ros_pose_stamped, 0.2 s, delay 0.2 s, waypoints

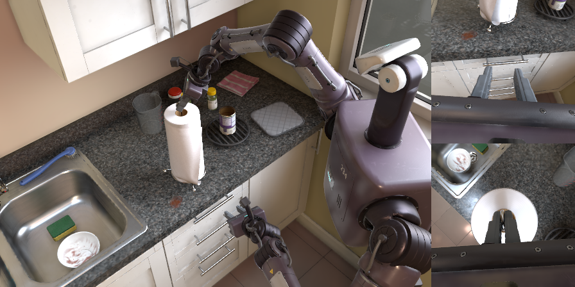R 526 -430 350, 51 -5 -86, -10 -99 -1, 5. L 379 -167 109, 36 -79 -50, -91 -41 0, 34. Camera 445 674 1235, -2 -72 -69, -100 7 -4
right_pose: {position: {x: 0.5262, y: -0.4305, z: 0.3498}, orientation: {x: 0.963, y: -0.051, z: 0.264, w: 0.011}}
right_gripper: {position: 0.0052}
left_pose: {position: {x: 0.3795, y: -0.1669, z: 0.1090}, orientation: {x: 0.728, y: -0.469, z: 0.421, w: 0.270}}
left_gripper: {position: 0.0335}

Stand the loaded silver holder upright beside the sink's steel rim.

right_pose: {position: {x: 0.6208, y: -0.4519, z: 0.3511}, orientation: {x: 0.936, y: -0.228, z: 0.260, w: 0.062}}
right_gripper: {position: 0.0051}
left_pose: {position: {x: 0.3800, y: -0.1668, z: 0.1092}, orientation: {x: 0.729, y: -0.467, z: 0.419, w: 0.275}}
